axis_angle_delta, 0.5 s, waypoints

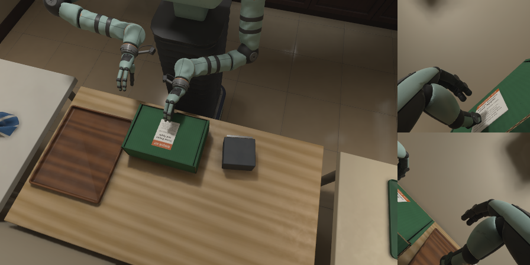R 437 -118 176, 66 7 -74, 74 8 67, 66, tips 13 0 105, 18 79 105, 3 79 105. L 507 67 137, 74 1 -67, -67 -4 -74, 29, tips 12 -15 105, 20 -56 105, 6 -56 105. Base. Camera 846 294 903, -37 -13 -92, -27 96 -2

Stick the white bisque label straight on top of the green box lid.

right position: 0.1 0.0 -0.1; rotation: -0.79 0.61 0.03 0.1; gripper: 6.6; thumb: 0.0 0.0 0.0; index: -0.1 0.0 0.0; middle: 0.0 0.1 0.0
left position: 9.1 -0.2 -0.3; rotation: 0.14 0.66 -0.74 16.5; gripper: 2.2; thumb: 0.1 -0.6 -0.1; index: 0.0 0.0 0.0; middle: 0.0 0.0 0.0
base: 0.0 0.0 0.0
